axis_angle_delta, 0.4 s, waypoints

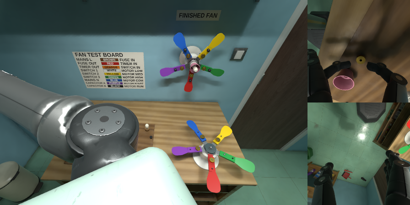R 522 -269 453, 0 0 -100, 0 100 0, 126, tips 0 -75 145, 23 74 147, 0 74 147, -23 74 147. L 9 516 33, 1 -3 -100, 5 100 -3, 35, tips 0 27 129, 23 -101 131, 0 -25 131, -23 -102 129. Base. Head 64 42. Camera 89 76 788, 33 66 -67, 90 -44 0

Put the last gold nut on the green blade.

right position: 0.0 0.0 0.0; rotation: 0.56 -0.83 -0.02 0.1
left position: 0.3 0.3 -2.7; gripper: 3.6; thumb: 0.0 0.0 0.0; index: 0.0 -0.3 -0.2; middle: 0.0 -0.1 0.0; ring: 0.0 0.0 0.0
base: 0.0 0.0 0.0
